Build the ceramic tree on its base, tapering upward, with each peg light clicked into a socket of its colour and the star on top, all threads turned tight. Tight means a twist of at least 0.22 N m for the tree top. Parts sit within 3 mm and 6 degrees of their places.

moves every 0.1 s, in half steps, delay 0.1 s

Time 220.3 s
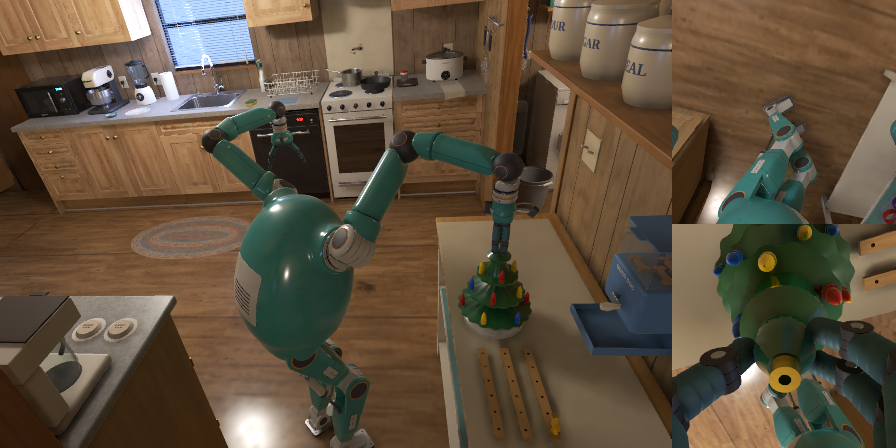C531 R593680492499600500448499415027t500477645i512521646m488520647e540624543 L427682681500600500599500510126t500575645i512426647m488426647e372632630

R500500500500606500500t500524490i500481493m500481493
R500500500499606502500
R500500500499606502500e517532511
R500500500500606500500
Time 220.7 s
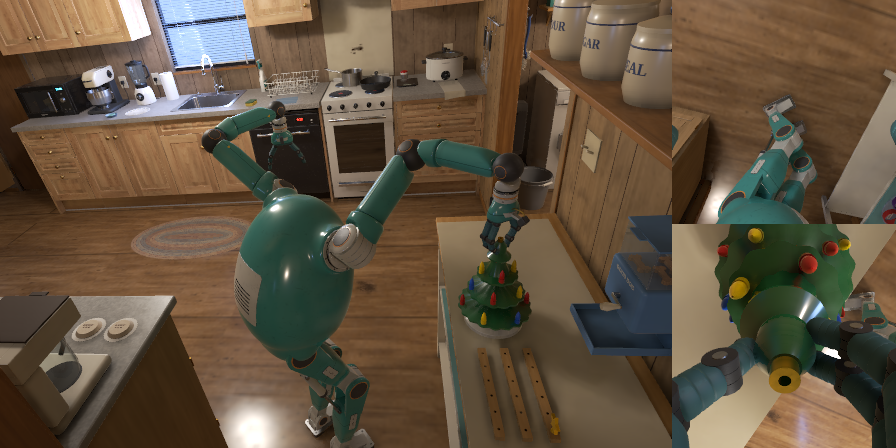C531 R593680492499600500403499477026t500477645i512521646m488520646e544632546 L427682681500600500599500510126t500575645i512426647m488426647e372632630

R500500500500604500500
R500500500500606500500e514522503
R500500500500606500500e504506500
R498500499500606500500e500500500
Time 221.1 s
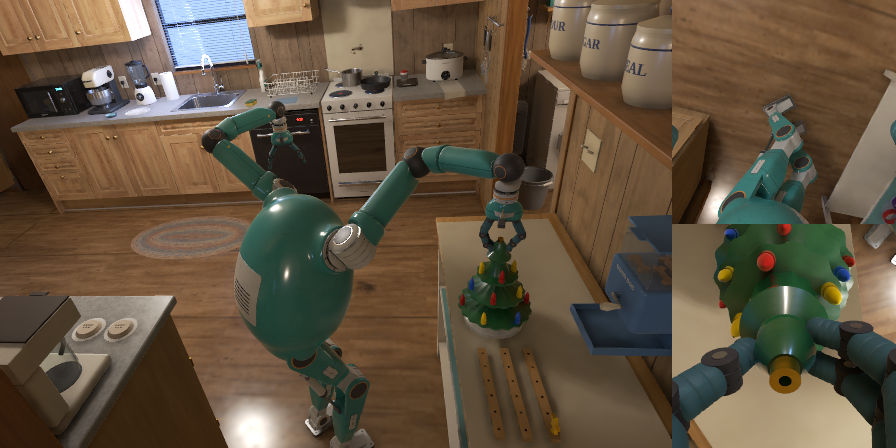C531 R593680492499600501420499560026t500477645i512521646m488520646e547637547 L427682681500600500599500510126t500575645i512426647m488426647e372631630

R498500499499606502500e502504501
R500500500502606501500e501498498
R500500500502604501500e502504501
R498500499500606500500e497498501
